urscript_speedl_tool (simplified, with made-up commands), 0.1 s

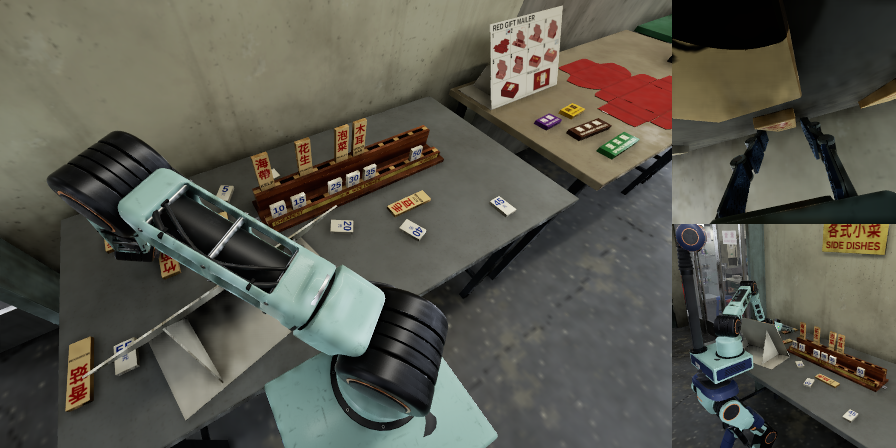R -518 637 567, -34 43 84, -93 0 -37, 59. Base. Camera 1460, 0 80 60, 100 0 0

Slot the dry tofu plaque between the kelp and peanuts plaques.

speedl(in_tool([0.005, 0.000, 0.003, 0.00, 0.00, 0.00]), a=5)
rq_move(200)
set_base([0.000, 0.000, 0.00])
